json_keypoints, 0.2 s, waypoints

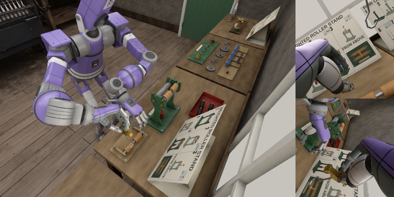R 661 -239 315, 53 22 -82, -18 97 15, 4, tips 15 36 125, 22 54 126, 4 56 125, -12 49 122. L 607 -118 147, 38 -4 -93, -92 -13 -37, 32, tips 15 -23 125, 21 -71 126, 4 -70 125, -13 -71 122. Base. Camera 955 -413 835, -47 49 -73, 70 72 3
{"right": {"points": [597.0, -265.7, 413.7, 662.8, -250.8, 313.7, 658.3, -227.2, 317.2], "thumb": [15.2, 35.5, 124.7], "index": [21.8, 53.5, 125.7], "middle": [4.0, 56.2, 125.0], "ring": [-12.5, 49.1, 122.0]}, "left": {"points": [561.9, -113.6, 258.4, 583.1, -121.6, 137.7, 631.4, -114.9, 157.1], "thumb": [14.9, -23.3, 124.9], "index": [20.9, -71.2, 125.7], "middle": [3.6, -70.4, 125.2], "ring": [-12.7, -70.9, 122.0]}, "base": [0.0, 0.0, 0.000]}

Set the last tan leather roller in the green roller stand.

{"right": {"points": [596.8, -266.0, 414.2, 662.2, -248.9, 314.6, 658.6, -229.5, 317.5], "thumb": [16.7, 44.7, 122.0], "index": [19.9, 45.5, 122.2], "middle": [4.2, 53.4, 123.7], "ring": [-12.5, 49.0, 122.0]}, "left": {"points": [562.2, -147.0, 217.5, 583.7, -155.7, 96.9, 631.8, -149.4, 116.3], "thumb": [15.0, -23.2, 124.8]}}
